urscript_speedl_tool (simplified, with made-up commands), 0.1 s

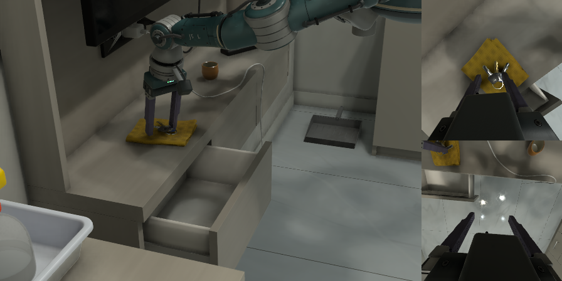R 128 413 1330, 0 100 0, 36 0 93, 80. L -125 585 1199, -14 97 20, 82 1 58, 49. Camera 762, -1 46 89, 100 3 0

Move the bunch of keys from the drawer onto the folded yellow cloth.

right: speedl(in_tool([0.000, 0.000, 0.000, 0.00, 0.00, 0.00]), a=5)
right: rq_move(0)
left: speedl(in_tool([0.018, -0.003, -0.102, 0.00, 0.00, 0.00]), a=5)
left: rq_move(99)
